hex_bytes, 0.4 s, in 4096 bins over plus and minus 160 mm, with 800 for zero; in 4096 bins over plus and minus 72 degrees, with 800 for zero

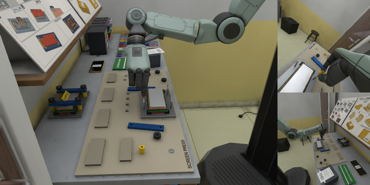R 2 399 703, 0 100 -6, 1 -6 -100, 2, tips 19 40 148, 21 70 150, 8 54 78, -13 51 69. Base. Camera 504, -2 50 87, 100 3 0

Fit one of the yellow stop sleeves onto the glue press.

8077EE8317ED8057FFFF9800800800800800800800800800800800800800800800
